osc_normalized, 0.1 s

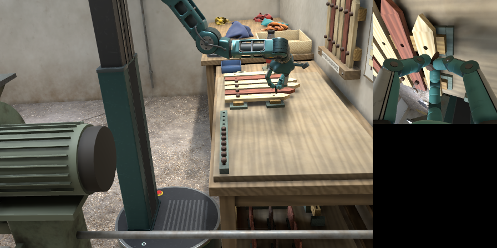R 534 84 883, -12 37 -92, -59 -77 -24, 9, tips 0 -17 152, 5 3 147, -14 8 152. Base. Camera 347 -1400 1401, -13 90 -42, 99 11 -9

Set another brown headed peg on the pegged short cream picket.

[-0.009, 0.070, -0.007, 0.028, 0.062, -0.020, 1.00, 0.000, 0.000, 0.000, 0.000, 0.000, 0.000, 0.000, 0.000, 0.000, 0.000, 0.000, 0.000]
